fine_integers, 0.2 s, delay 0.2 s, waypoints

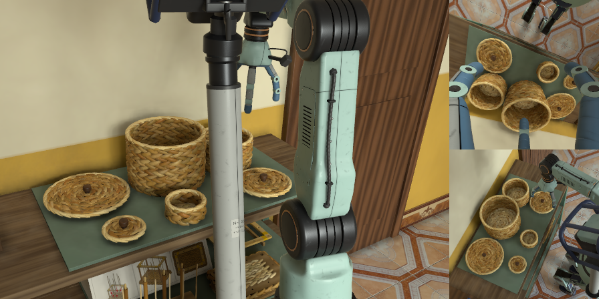R 343 -35 336, 0 4 -100, 0 100 4, 135, tips 0 -76 147, 65 37 147, -65 37 147. Base. Camera -633 481 717, 82 -38 -43, -40 -91 4
34285,-3480,33581,-5,-31379,-576,13452,0,-7568,14703,6505,3743,14721,-6504,3744,14721,0,0,0

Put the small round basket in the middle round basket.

34805,3413,26210,-3,-31382,-1441,10397,0,-6388,14673,4883,2879,14692,-4880,2881,14693,-39,17,0
